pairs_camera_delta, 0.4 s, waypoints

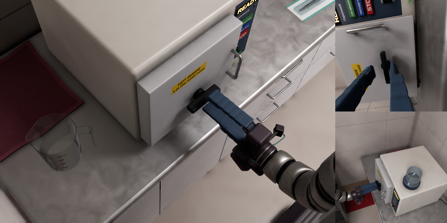R 116 -13 1135, -69 -63 35, -1 49 87, 49. Camera 2009, 2 -50 -87

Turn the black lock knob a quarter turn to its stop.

position x=-14 y=-13 z=+5 rotation rx=-0.2 ry=-0.6 rz=+0.0 grip=-4
